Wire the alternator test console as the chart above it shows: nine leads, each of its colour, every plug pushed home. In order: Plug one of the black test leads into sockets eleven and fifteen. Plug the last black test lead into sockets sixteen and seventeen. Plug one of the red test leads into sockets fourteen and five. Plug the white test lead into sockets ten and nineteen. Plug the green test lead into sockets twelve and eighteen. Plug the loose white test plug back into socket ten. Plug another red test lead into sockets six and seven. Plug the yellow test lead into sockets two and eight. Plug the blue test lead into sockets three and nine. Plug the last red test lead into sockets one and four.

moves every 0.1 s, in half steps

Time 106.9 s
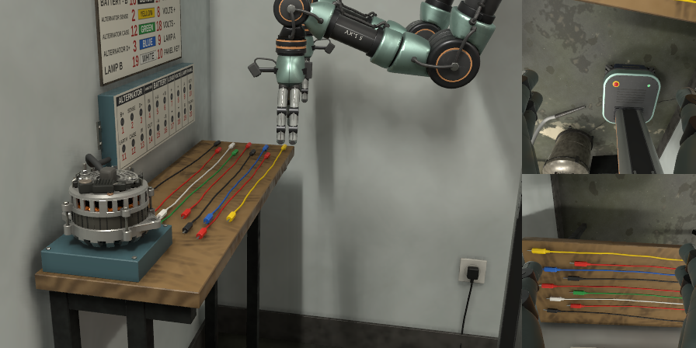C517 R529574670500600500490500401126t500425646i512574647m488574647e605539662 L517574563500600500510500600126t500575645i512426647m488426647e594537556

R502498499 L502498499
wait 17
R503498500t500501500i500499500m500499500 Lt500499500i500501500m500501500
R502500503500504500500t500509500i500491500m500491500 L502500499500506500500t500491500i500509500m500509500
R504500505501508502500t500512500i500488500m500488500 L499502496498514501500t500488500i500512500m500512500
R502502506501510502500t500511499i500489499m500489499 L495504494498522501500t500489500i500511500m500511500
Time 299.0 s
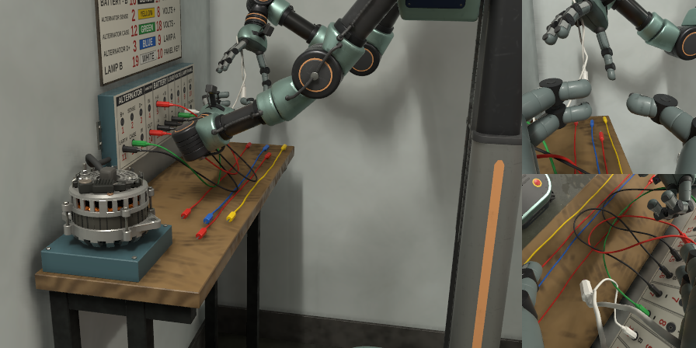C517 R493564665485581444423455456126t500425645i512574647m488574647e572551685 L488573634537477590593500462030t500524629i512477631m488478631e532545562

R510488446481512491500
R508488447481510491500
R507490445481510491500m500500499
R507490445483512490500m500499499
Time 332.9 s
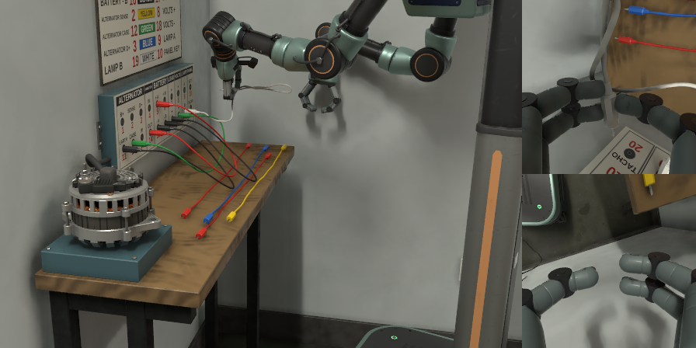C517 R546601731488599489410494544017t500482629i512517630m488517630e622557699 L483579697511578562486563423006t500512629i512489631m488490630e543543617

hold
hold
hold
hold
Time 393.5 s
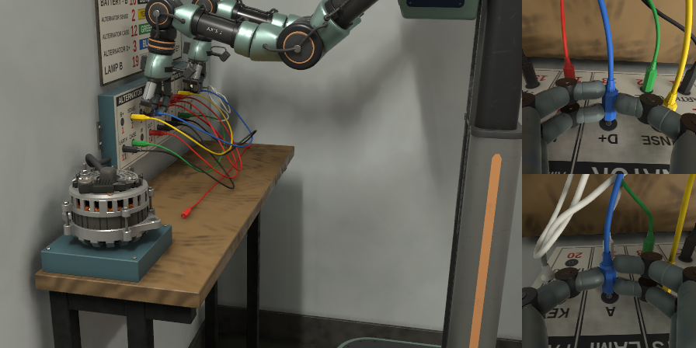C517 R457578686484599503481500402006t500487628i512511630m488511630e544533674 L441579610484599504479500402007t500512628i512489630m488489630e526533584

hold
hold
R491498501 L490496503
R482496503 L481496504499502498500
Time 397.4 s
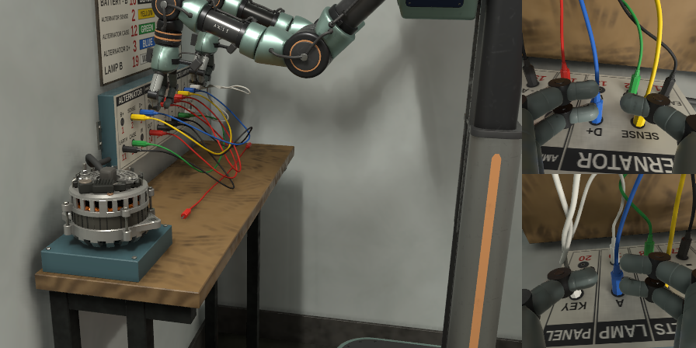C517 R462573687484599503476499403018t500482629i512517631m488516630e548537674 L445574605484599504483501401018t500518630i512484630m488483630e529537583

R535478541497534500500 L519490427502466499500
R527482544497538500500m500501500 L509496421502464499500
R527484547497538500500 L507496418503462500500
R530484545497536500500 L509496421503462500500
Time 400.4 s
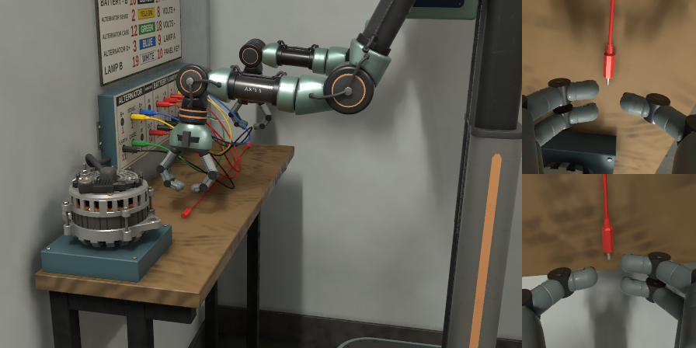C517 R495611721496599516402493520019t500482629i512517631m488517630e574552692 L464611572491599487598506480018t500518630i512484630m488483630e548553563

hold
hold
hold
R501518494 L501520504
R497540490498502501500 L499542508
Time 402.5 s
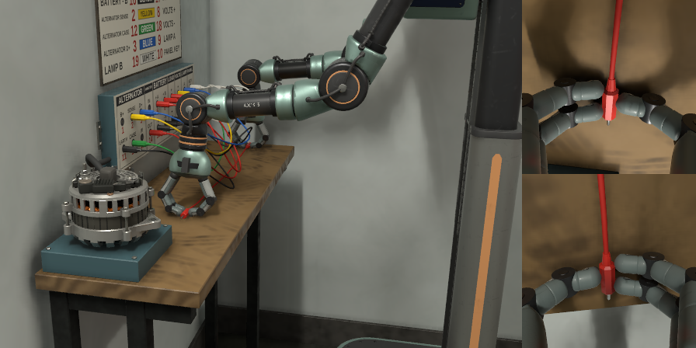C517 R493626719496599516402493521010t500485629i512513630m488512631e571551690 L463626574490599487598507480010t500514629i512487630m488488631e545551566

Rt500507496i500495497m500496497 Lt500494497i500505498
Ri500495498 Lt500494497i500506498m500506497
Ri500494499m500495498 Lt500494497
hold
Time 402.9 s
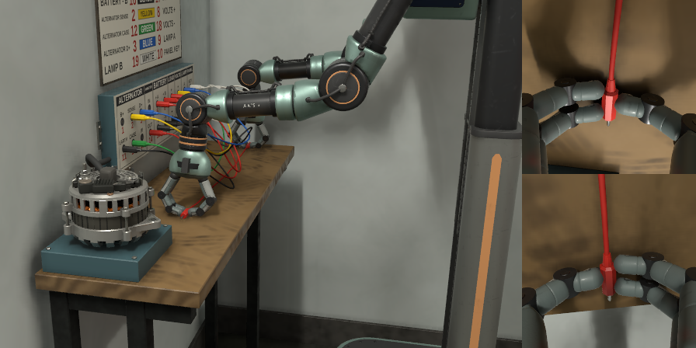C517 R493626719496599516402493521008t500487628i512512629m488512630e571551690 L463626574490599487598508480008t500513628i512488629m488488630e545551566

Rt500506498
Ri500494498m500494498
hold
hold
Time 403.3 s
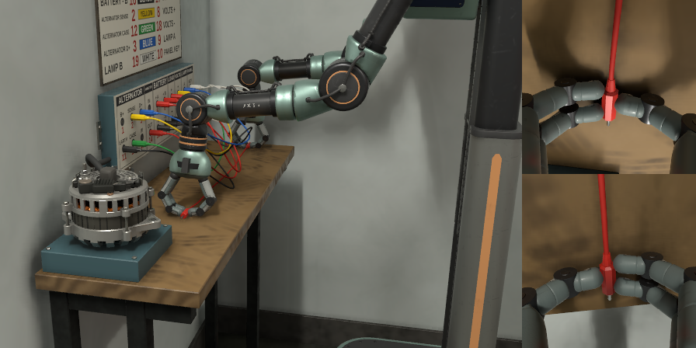C517 R493626719496599516402493521008t500487628i512512630m488512630e571551690 L463626574490599487598508480008t500513628i512488629m488488630e545551566

R504480492t500511494i500491496m500491495 L506482505t500490494i500509496m500509495
R505460484t500515490i500487493m500487492 L511462512500500500500t500485491i500513494m500513493
R515448479t500515490 L523448511i500513493
R533452478t500515490i500486492m500486492 L540452503t500485491i500513493m500514493
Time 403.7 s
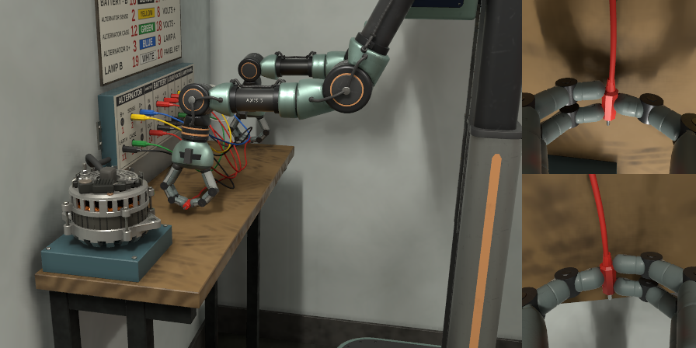C517 R494620716496599516402493521007t500487628i512511630m488511630e574553688 L465620576490599487598508480007t500513628i512489630m488489630e549553567

R557452476 L563452498
R573452474 L578454495
R578454475 L581454493t500485490
R570458477 L574458493
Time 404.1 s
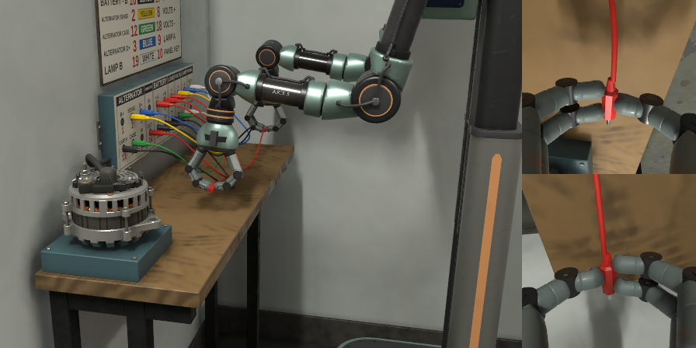C517 R508610711496599516402492521006t500487628i512511630m488511630e588557685 L479610575489599487598508480007t500513628i512489630m488489630e563558566

R553468481 L555470494
R537478486 L538478497
R517484490500494500500 L516478508503508500500
R506482491498486501500 L502472516507516502500
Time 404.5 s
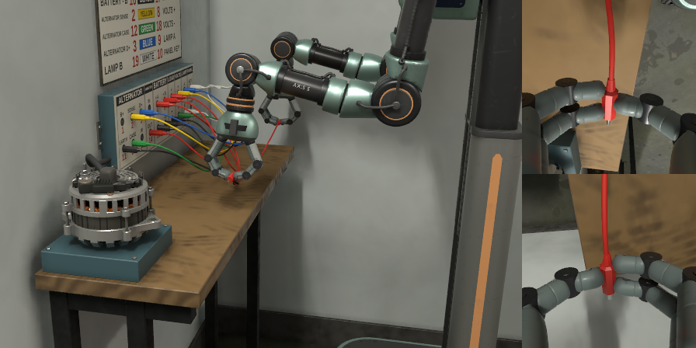C517 R516605708495599516402492519006t500487628i512511630m488511630e596559683 L488605575489599488597508478007t500513628i512489630m488489630e571559567

R502476489500476503500 L492462526510524507500
R502472486501470504500 L490452534513528508500
R504468482501468504500 L489446540514532509500
R504466482501466504500 L487444539516534508500
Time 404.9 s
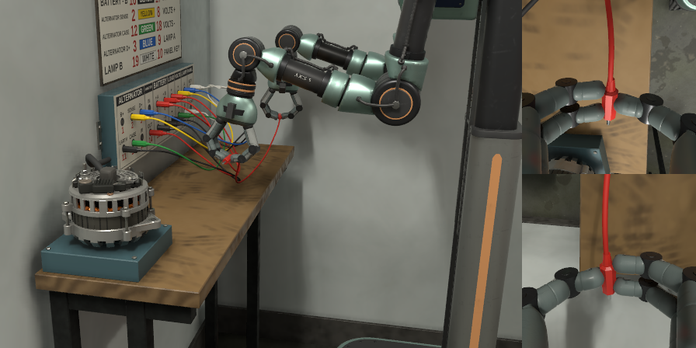C517 R516600705490598514401490499006t500487628i512511630m488511630e599559682 L485596582482598499590516460007t500513628i512489630m488489630e571558569

R501466482501466504500 L487444539516536508500
R500466483501464504500 L484444539517536510500
R501466482501464504500 L487444539517536510500
R503466483501466504500 L487444539515534511500
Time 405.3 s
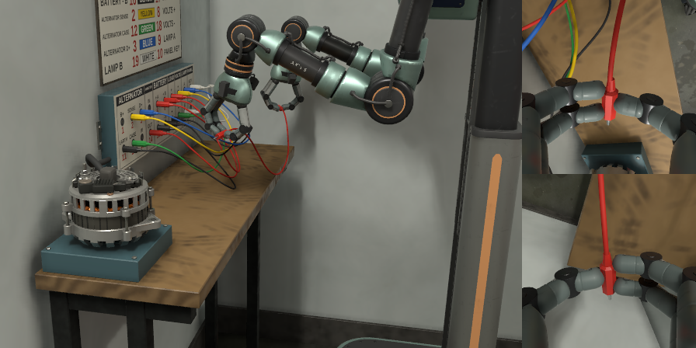C517 R516593702483598511404487474006t500487628i512511630m488511630e601559681 L482584591477596516576528441007t500513628i512489630m488489630e568558569

R501466482501466504500 L488444541514534509500
R501466482502464506500 L487444539516534508500
R501468482501464504500 L487444539516534508500
R503468483501466504500 L487446539516534508500
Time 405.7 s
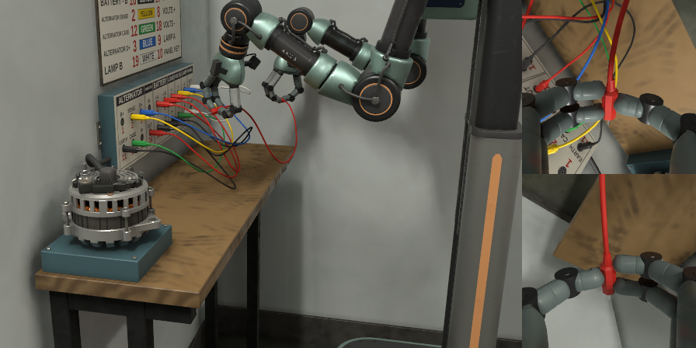C517 R516586698477597507415484450006t500487628i512511630m488511630e602559680 L479572600477592532557539428007t500513628i512489630m488489630e561557569

R501466484501468504500 L487446539517534510500
R501468484501468504500 L485446538515534511500
R502472486501472504500 L489452533513530508500
R502478489501476504500 L492462526512524506500
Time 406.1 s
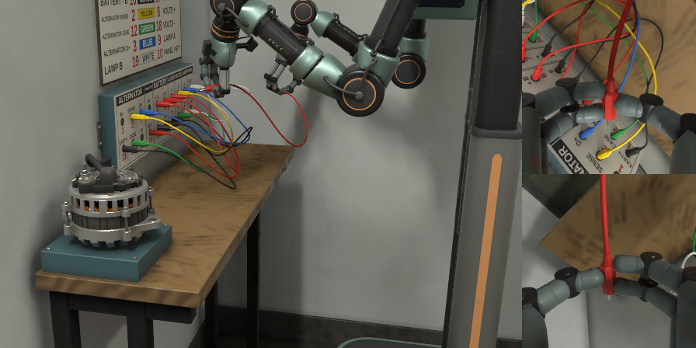C517 R516580695473596502429481432006t500487628i512511630m488511630e602559681 L476562609480586546536550421007t500513628i512489630m488489630e553554569

R502484493501484502500 L494474519508516504500
R502490496500492500500 L497484510504510502500
R502494496500496500500
hold
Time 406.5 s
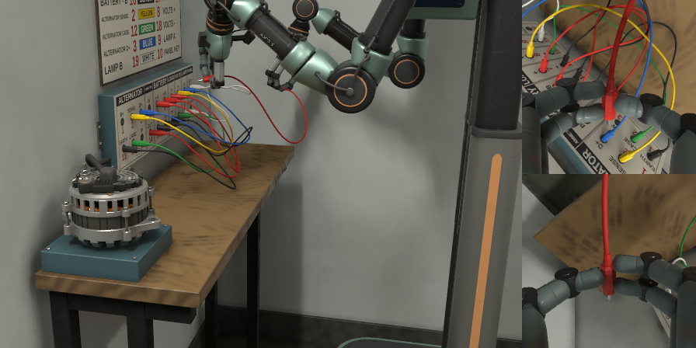C517 R516578693472596500435481426006t500487628i512511630m488511630e601559682 L474558612483584551528554420007t500513628i512489630m488489630e549553569

L502498499
Li500514492
L503498500501500502500
B500505500
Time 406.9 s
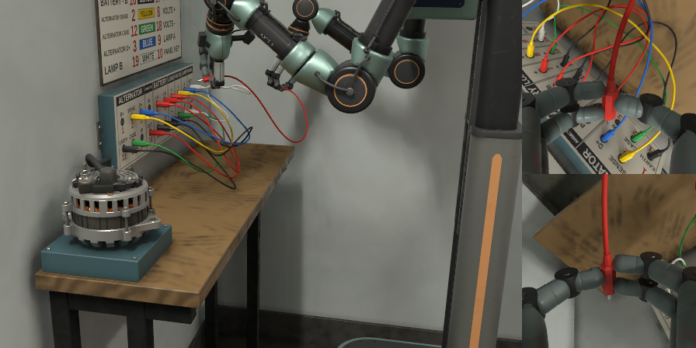C517 R516577693472596500435481426006t500487628i512511630m488511630e601559682 L474558612483584551528554421007t500513628i512489630m488489630e549553569

B500515500
B500528500
B500541500
B500551500
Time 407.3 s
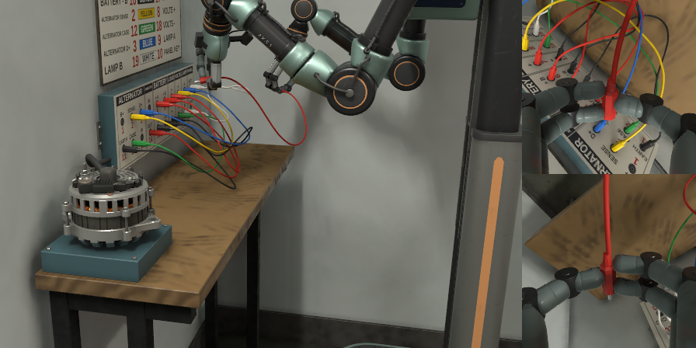C517 R514578685472596500435481426006t500487628i512511630m488511630e599559671 L473558603482584551527554420007t500513628i512489630m488489630e547553558

B500559500
B500565500
B500566499
B500565499
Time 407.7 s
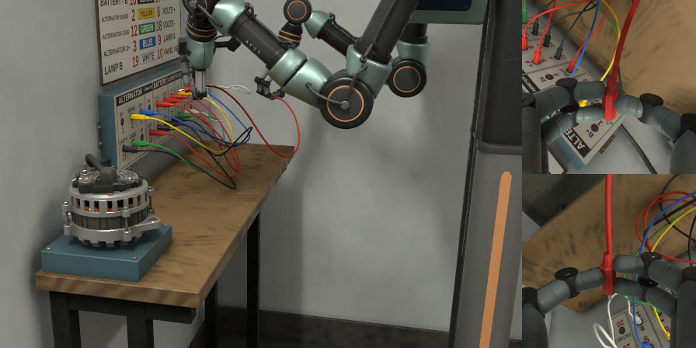C517 R509577661472596500435481426006t500487628i512511630m488511630e594559646 L468558579483584552527554421007t500513628i512489630m488489630e542553533

B500563500
B500558500
B500550500
B500540500
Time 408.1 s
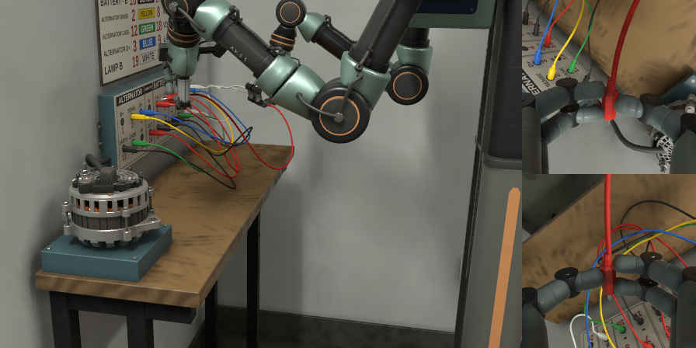C517 R503577633472596501435482426006t500487628i512511630m488511630e589559622 L462558551483584552527555421007t500513628i512489630m488489630e537553510

B500529500
B500515500
hold
R504500509498500501500t500515491i500486491
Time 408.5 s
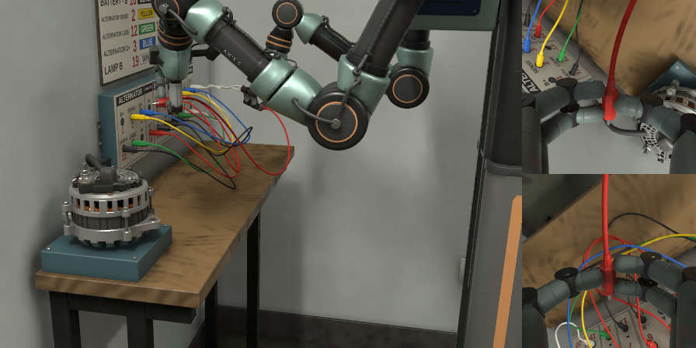C517 R501577625472596501435482426006t500487628i512511630m488511630e587559615 L460558543483584552527555421007t500513628i512489630m488489630e535553502

hold
L500498497
hold
hold
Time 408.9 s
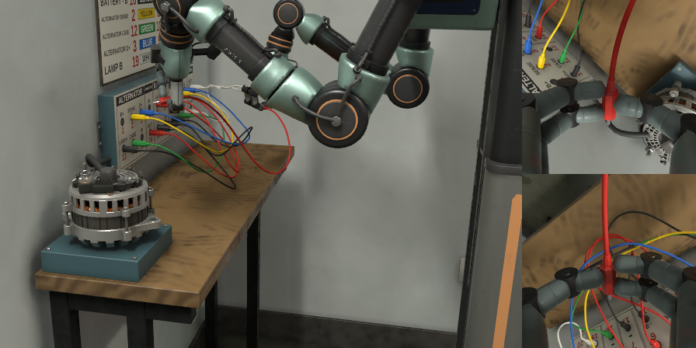C517 R502577627472596500435481426006t500487628i512511630m488511630e587559615 L460558545483584552527554421007t500513628i512489630m488489630e535553502

hold
hold
hold
R473496497503490498500 L494508522504508502500
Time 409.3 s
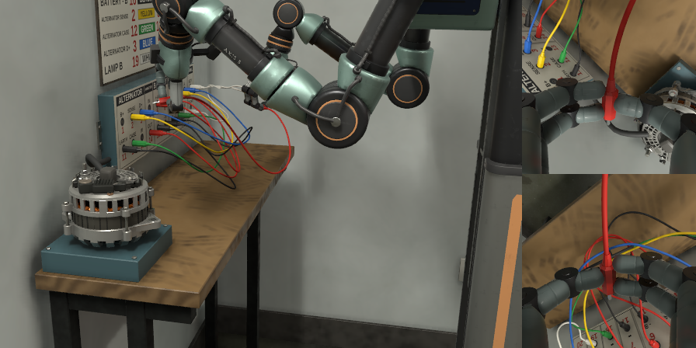C517 R502577626472596500435481426006t500487628i512511630m488511630e587559615 L460558545483584552527554421007t500513628i512489630m488489630e535553502

R441494491505480494500 L483520545506516505500
R409490484507472492500 L471532566510524507500
R394490483507468490500 L466538579511530509500
R387488484510464490500 L465540588514532509500
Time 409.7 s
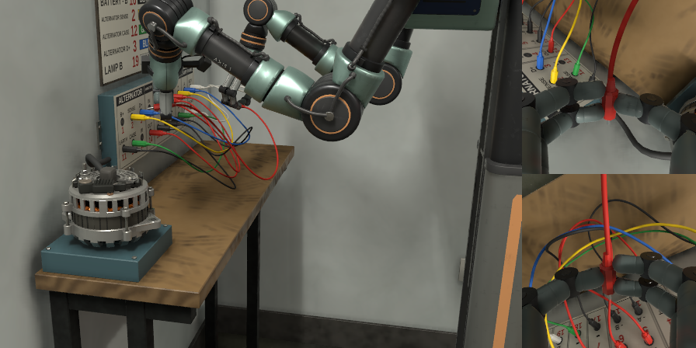C517 R485576624477597499449488415006t500487628i512511630m488511630e567556608 L455564557488580559512560421007t500513628i512489630m488489630e533551509

R389488484510464490500 L465538588515532511500
R391488483510464490500 L467538584514532512500
R395488485509466491500 L469536580513528511500
R409496490508474494500 L467530566509520506500
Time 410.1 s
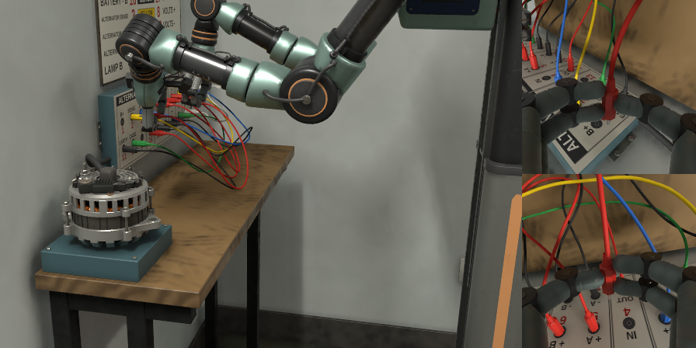C517 R461575621486599501472497404006t500487628i512511630m488511630e543545606 L447573576498573568490568427007t500513628i512489630m488489630e525544515

R424508498505484496500 L464524549505512504500
R442516502502492499500 L466518535
R459518508 L470514524
R479512505 L484506512
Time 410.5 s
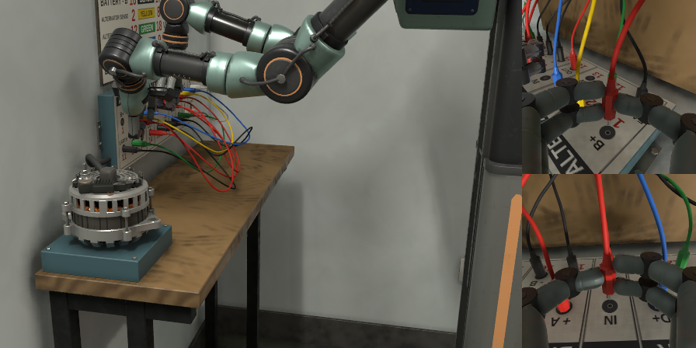C517 R448578621488599502480500402006t500487628i512511630m488511630e533536608 L440578584501571570485569430007t500513628i512489630m488489630e516537518

L495500504
hold
L503496498501500502500
hold
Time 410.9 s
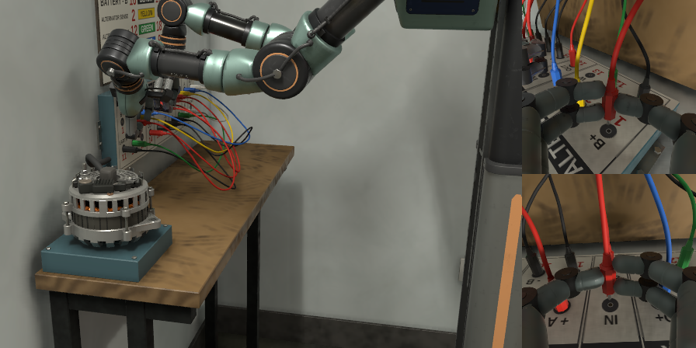C517 R447578621487599502480500402006t500487628i512511630m488511630e532535609 L439578585500571570485569430007t500513628i512489630m488489630e515536518

hold
Lt500485491i500514491
R503498500
hold
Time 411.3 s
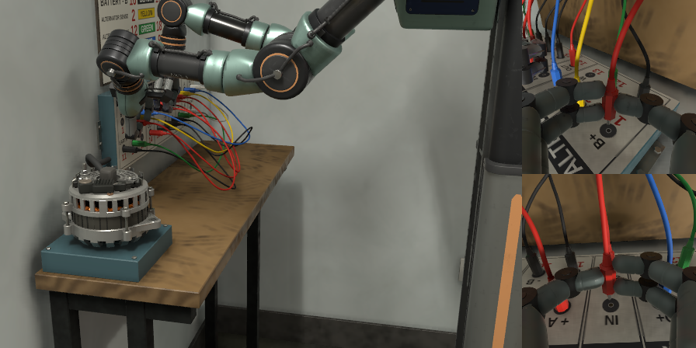C517 R447578621487599502480500402006t500487628i512511630m488511630e532535609 L439578585500571570485570430007t500513628i512489630m488489630e515536518

R503498500
R503498500
R503498500
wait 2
R497496500502500503500 L499496498500498503500
R492494499 L493496500500496503500
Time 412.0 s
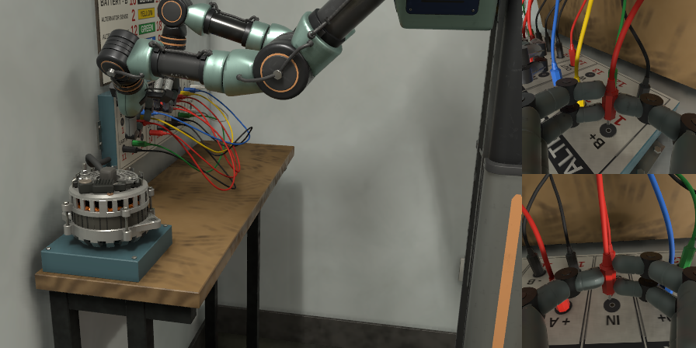C517 R447578622487599502480500402006t500487628i512511630m488511630e532535609 L439578585500571570485569430007t500513628i512489630m488489630e515536518

R490498500 L491498501
R490502500 L491500504
R491502501 L491500504
R491496501 L491496501501500502500
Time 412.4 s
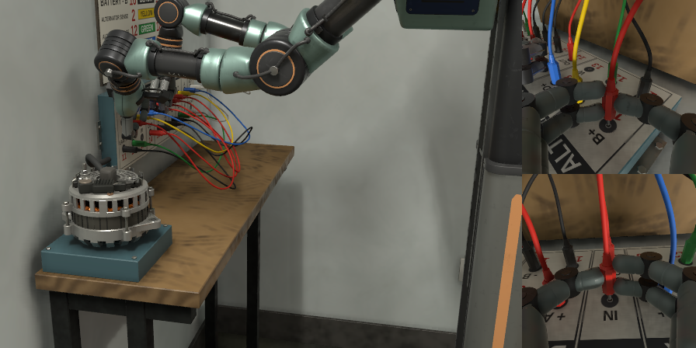C517 R444579622486599503480500402006t500487628i512511630m488511630e531534609 L436578585498571570485569429007t500513628i512489630m488489630e513534518

L494496499
hold
hold
hold
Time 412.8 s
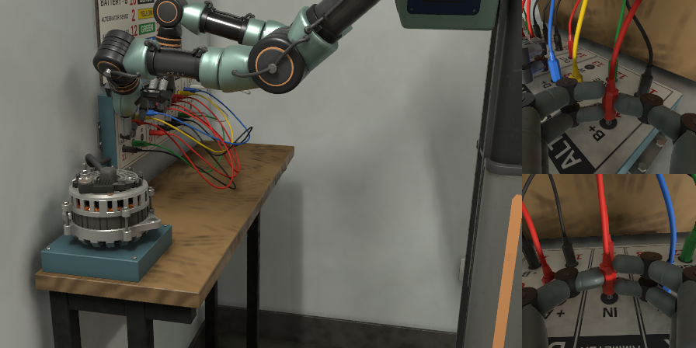C517 R444578622486599503480500402006t500487628i512511630m488511630e530533609 L436578585498571571485569430007t500513628i512489630m488489630e512534518

R491498501 L491496501
R484496505 L482496503499502498500
R478496506 L476496505
R475498506 L475496506
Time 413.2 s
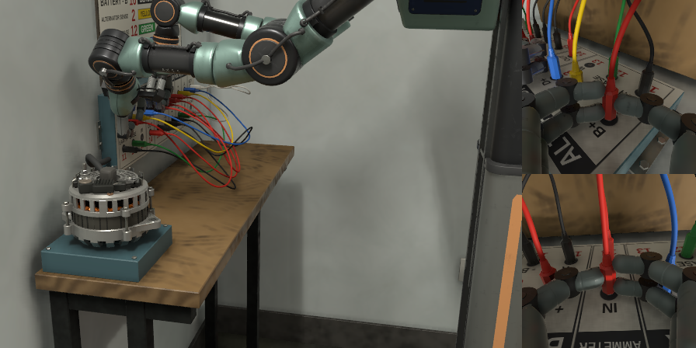C517 R442578622486599503480500402006t500487628i512511630m488511630e528530610 L434578586499571570485569430007t500513628i512489630m488489630e509530518

R473498507 L474496504
R473498507 L476498505
R486498505 L487498502
R494498502t500516490i500486493 L494498502t500484489i500513492m500513492
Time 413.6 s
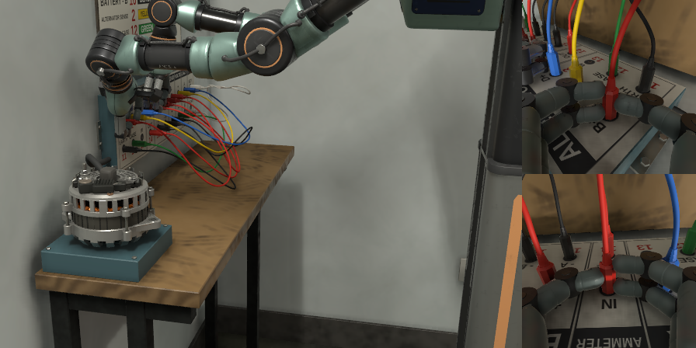C517 R441578622486599503480500402006t500487629i512511630m488511630e526528611 L433578586499571570485569430007t500513629i512489630m488490630e507528518

R498498501 L500498500
R504498499 L504498499
R507498500 L507498500
R507498500 L507498500
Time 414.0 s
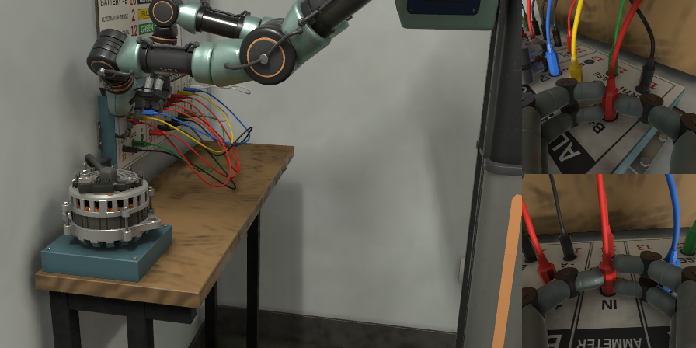C517 R441578622486599503479500402006t500487629i512511630m488511630e528531610 L433578586499571570485569429007t500513628i512489630m488489630e509531518

L507498500
hold
hold
hold
Rt500512493i500489494m500489495 Lt500488493i500510495m500511495
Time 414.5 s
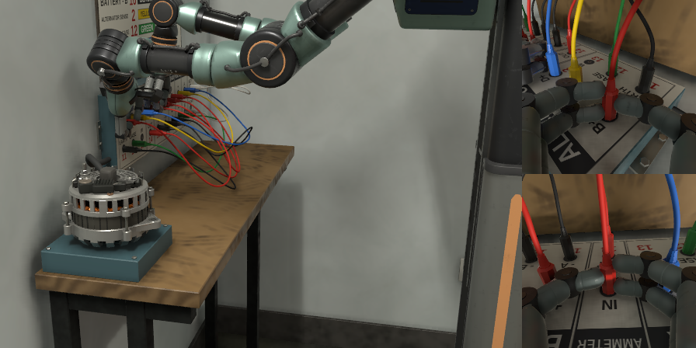C517 R441578622486599503480500402006t500487629i512511631m488511630e528531610 L433578586499571570485569429007t500513628i512489630m488489630e510531518

Rt500504498i500496498m500496498 Lt500496498i500504499m500504499
Rt500499500i500501500m500501500 Lt500501500i500499500m500499500
Rt500498500i500502500m500502500 Lt500502500i500498499m500498500
Rt500497499i500503499m500503500 Lt500503500i500497499m500497500
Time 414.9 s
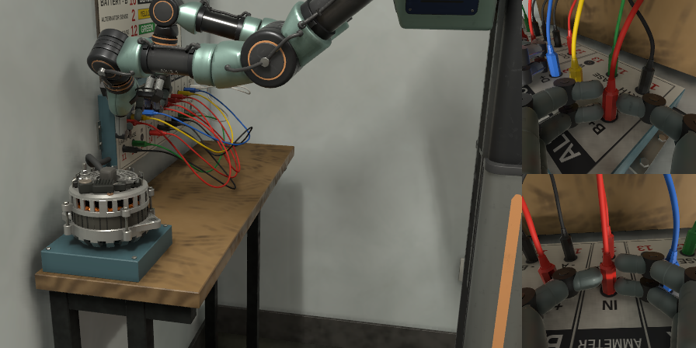C517 R441578622486599503480500402010t500485629i512513632m488512630e529531610 L433578586499571570485569429010t500515629i512487631m488488631e510531518

Rt500496500i500503499m500504500 Lt500503500i500497500m500496500
Rt500497500m500504500 Li500498500
Ri500503500 L502496499i500498500m500497500
Ri500502500
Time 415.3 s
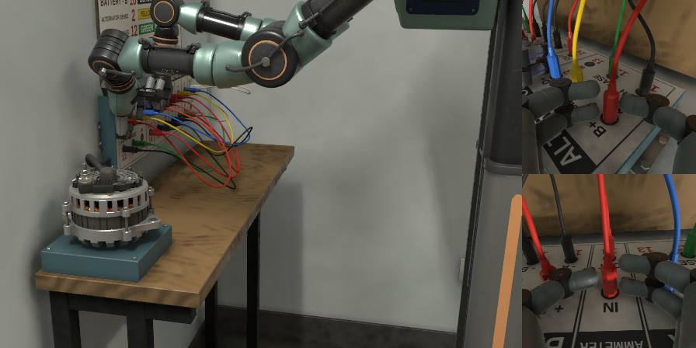C517 R442578623486599503480500402017t500482629i512517631m488516630e529531610 L434578586499571570485569429017t500518629i512484630m488484631e510531518

Ri500501500
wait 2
R502498499 L502498499
R500498500
R502496499 L503496498
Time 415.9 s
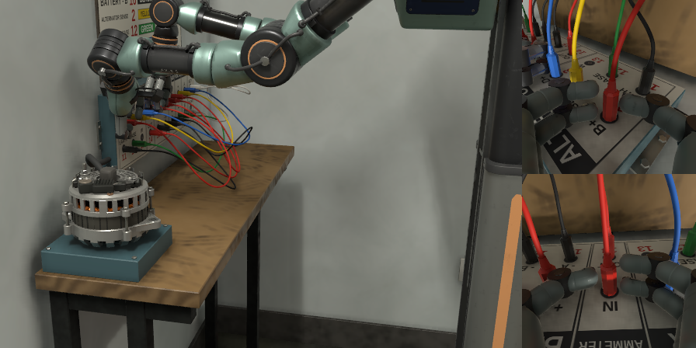C517 R441578623486599503480500402018t500482629i512517631m488517630e528531610 L434578586499571570485569429017t500518629i512484630m488483631e510531518

R508488497 L513488488
R518480494 L527482476
R532476494 L541478458497498502500
R544478493501500502500 L549480442492498506500
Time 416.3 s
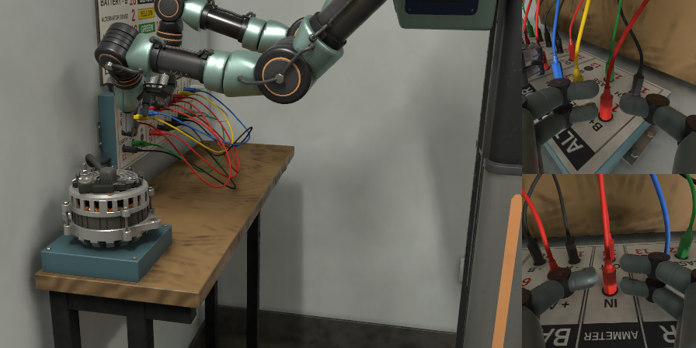C517 R444575622486599503480500402018t500482629i512517631m488517630e531534609 L438575581498572569485568429017t500518629i512484630m488483631e516538516

R552482497498500504500 L548484423486498508500
R560486504495500506500 L543488409481498509500
R567490511494500509500 L540490402478498511500
R569492514494502509500 L540490402478496511500
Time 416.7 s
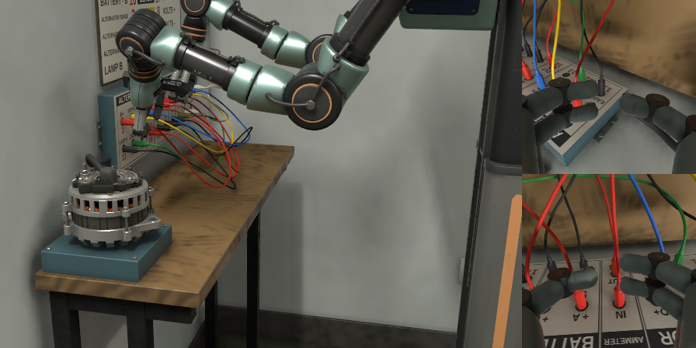C517 R458572623480598500480496402018t500482629i512517631m488517630e541543608 L448572560490581558481556419017t500518629i512484630m488483631e527547510

R575492515493502510500 L540490399477496512500
R575490515491500511500 L540490402478496511500
R576490516491500511500 L540490402478498511500
R573492516493502510500 L540490402478498511500
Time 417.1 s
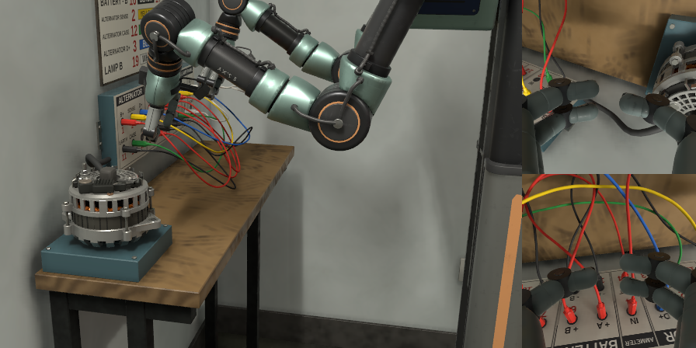C517 R471571626472596496479490403018t500482629i512517631m488517630e556552613 L455571542482587547480543412017t500518629i512484630m488483631e536554500

R572492514493502510500 L539492400477496512500
R568492512493500510500 L538492403478496511500
R559492514494500509500 L536490410480496510500
R550494511493500508500 L533492419481498509500
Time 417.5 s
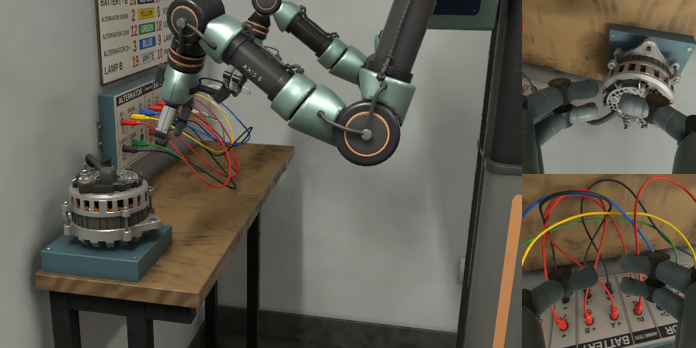C517 R486569629464593491480483404018t500482629i512517631m488517630e573556624 L463569519473591531480526406017t500518629i512484630m488483631e544556484

R538496507 L524494441486498505500
R526498506497500502500 L516496461491498504500
R514498502 L509498481
hold
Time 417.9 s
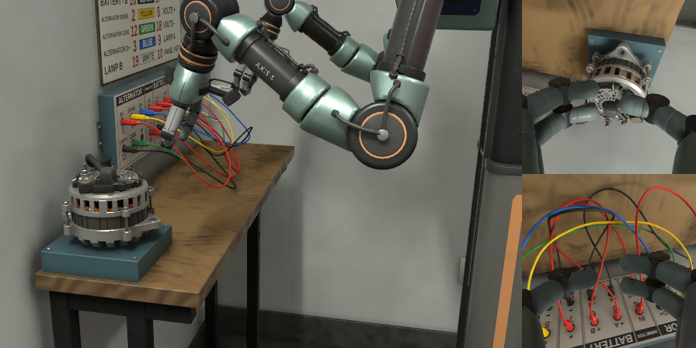C517 R491569629463592489480481404018t500482629i512517631m488517630e581556631 L466568512470592525480520404017t500518629i512484630m488483631e547555474

hold
hold
L502498499
hold
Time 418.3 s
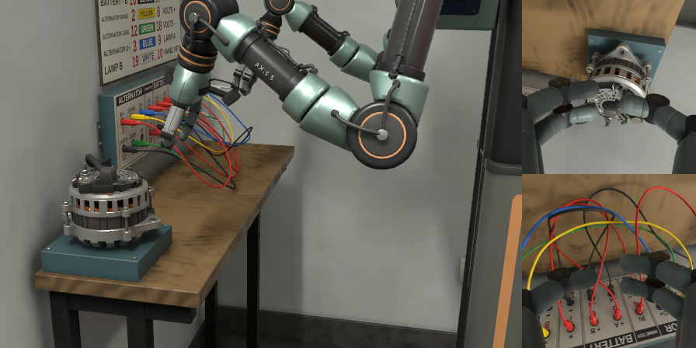C517 R491569630463592489480481404018t500482629i512517631m488517630e581555631 L466569512470592525480520404017t500518629i512484630m488483631e547555474

hold
hold
hold
hold
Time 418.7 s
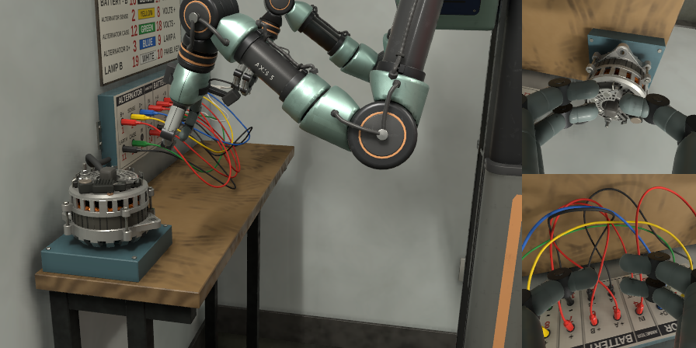C517 R491569630463592489480481404018t500482629i512517631m488517630e581555631 L466568512470592525480520404017t500518629i512484630m488483631e547555474

done
